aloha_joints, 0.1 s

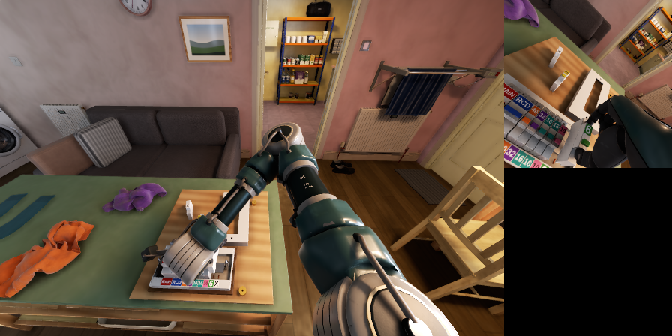R joints 94 36 -118 134 53 -100 142, 395 -117 955, -3 -3 -100, 76 -65 -1, 23, tips 15 21 124, 15 72 125, 6 45 63, -10 43 56, -22 42 51. Torso joints 758. Base. Camera 120 -58 1491, 61 -49 -62, -63 -78 0
[1.635, 0.626, -2.055, 2.344, 0.922, -1.753, 2.477, 0.24, 0.015, 0.021, 0.124, 0.015, 0.072, 0.125, 0.006, 0.045, 0.063, -0.010, 0.043, 0.056, -0.022, 0.042, 0.051, 0.758, 0.000, 0.000, 0.000]

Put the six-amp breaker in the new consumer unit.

[1.575, 0.611, -2.088, 2.315, 0.864, -1.744, 2.502, 0.08, 0.016, 0.043, 0.118, 0.018, 0.049, 0.118, 0.006, 0.045, 0.063, -0.010, 0.044, 0.056, -0.022, 0.042, 0.051, 0.758, 0.000, 0.000, 0.000]
